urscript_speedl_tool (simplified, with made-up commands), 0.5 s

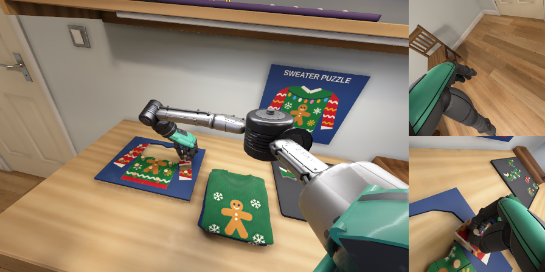R -39 430 497, 1 100 0, 97 -1 25, 5, tips 15 36 125, 24 56 125, 6 57 125, -10 41 61, -21 40 56. L -563 328 -187, 0 100 1, 85 0 -53, 96, tips 15 12 123, 21 -106 124, 4 -106 125, -13 -107 122, -28 -104 102. Base. Head -34 27. Camera 494, 5 56 83, 100 -8 0

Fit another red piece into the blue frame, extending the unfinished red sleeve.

right: speedl(in_tool([-0.006, 0.000, 0.032, -0.02, -0.02, -0.04]), a=5)
right: rq_move(255)
right: set_thumb([0.000, 0.000, 0.000])
right: set_index([0.000, 0.000, 0.000])
right: set_middle([0.000, 0.000, 0.000])
right: set_ring([0.000, 0.000, 0.000])
right: set_little([0.000, 0.000, 0.000])
left: speedl(in_tool([0.000, 0.000, 0.000, 0.00, 0.00, 0.00]), a=5)
left: rq_move(0)
left: set_thumb([0.000, 0.000, 0.000])
left: set_index([0.000, 0.000, 0.000])
left: set_middle([0.000, 0.000, 0.000])
left: set_ring([0.000, 0.000, 0.000])
left: set_little([0.000, 0.000, 0.000])
set_base([0.000, 0.000, 0.000])
set_head([0.00, 0.00])
